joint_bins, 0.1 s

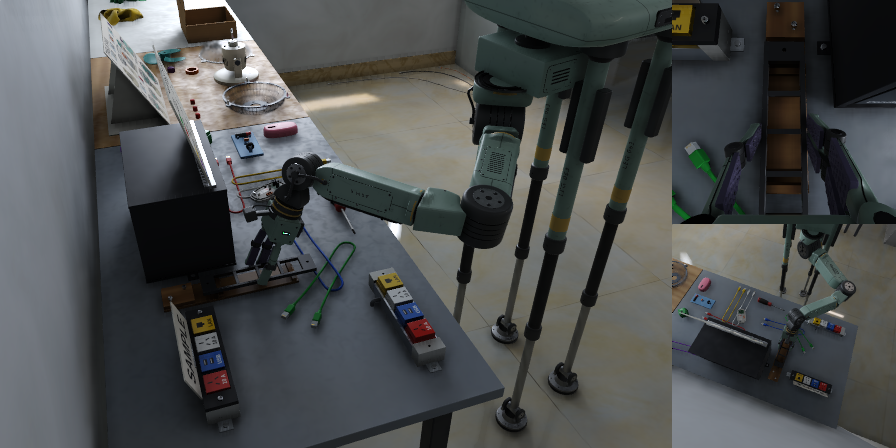R joints -48 85 84 103 111 78 -43, 831 -53 798, 42 -9 -90, -22 -98 0, 55. Torso joints 590. Base. Camera 1229 904 1632, -43 -70 -57, -85 53 0

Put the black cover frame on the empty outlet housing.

129 132 123 127 122 134 126 108 128 128 128 128
